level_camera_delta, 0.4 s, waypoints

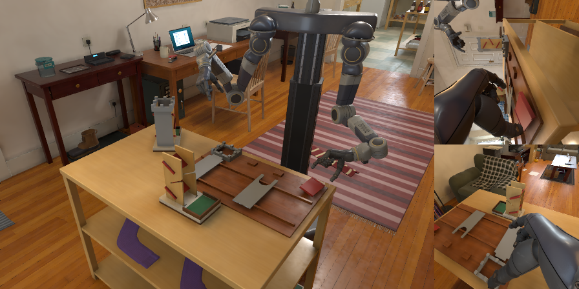R -7 537 1384, 51 82 -28, -48 0 -88, 72, tips 15 -12 123, 16 106 123, 6 44 74, -10 40 66, -22 39 60. L 441 777 1112, -65 61 -46, 68 20 -71, 53, tips 15 0 124, 15 -93 126, 6 -43 74, -9 -40 66, -22 -39 59. Base. Camera 839, 0 50 87, 100 0 0

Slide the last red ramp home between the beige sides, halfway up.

R500500500500500500501t500500499i500500500m500500500r500500500l500500500 L486534492500499502499t500500500i500501500m500500500r500500500l500500500
